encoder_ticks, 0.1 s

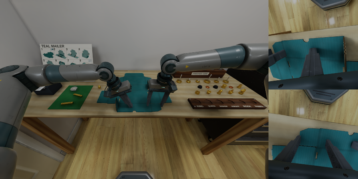R joints 110 37 -106 122 -78 74 -99, 499 -126 30, 1 9 -100, 0 100 9, 75. L joints 93 35 -90 121 95 -66 84, 500 23 16, 0 -41 -91, 1 91 -41, 0. Torso joints 577. Base. Head 0 40. Camera 138 0 452, 76 0 -65, 0 -100 0
3301,2468,842,3432,1163,2886,924,75,3101,2452,1028,3423,3125,1293,3008,0,577,0,0,2048,2047,2505

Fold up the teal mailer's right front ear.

3298,2466,832,3432,1152,2893,926,75,3095,2449,1022,3421,3118,1294,3009,0,576,0,0,2048,2047,2505
